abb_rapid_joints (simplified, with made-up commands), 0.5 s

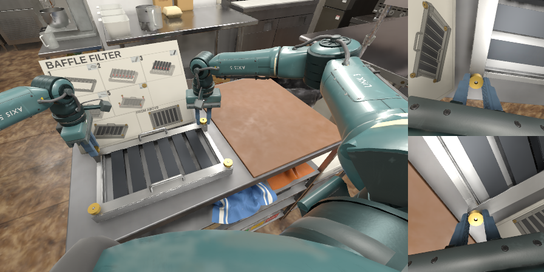R joints 89 45 -103 79 -88 76 -121, 536 -290 54, 0 0 -100, 43 90 0, 26. L joints 87 9 -102 52 -84 79 120, 586 74 58, -1 0 -100, -98 22 1, 24. Torso joints 415. Base. Head -30 46. Camera 99 -40 494, 60 -35 -72, -50 -87 0
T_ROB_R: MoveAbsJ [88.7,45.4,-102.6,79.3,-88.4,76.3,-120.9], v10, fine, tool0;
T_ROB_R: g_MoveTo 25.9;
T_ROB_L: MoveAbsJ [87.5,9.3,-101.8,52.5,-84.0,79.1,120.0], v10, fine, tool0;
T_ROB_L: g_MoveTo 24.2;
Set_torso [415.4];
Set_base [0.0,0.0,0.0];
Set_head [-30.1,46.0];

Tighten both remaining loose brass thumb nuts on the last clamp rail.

T_ROB_R: MoveAbsJ [90.2,45.1,-104.2,79.5,-87.4,76.2,-52.1], v20, fine, tool0;
T_ROB_R: g_MoveTo 0.0;
T_ROB_L: MoveAbsJ [87.1,9.6,-99.8,52.7,-85.4,80.3,51.5], v20, fine, tool0;
T_ROB_L: g_MoveTo 0.1;
Set_torso [410.9];
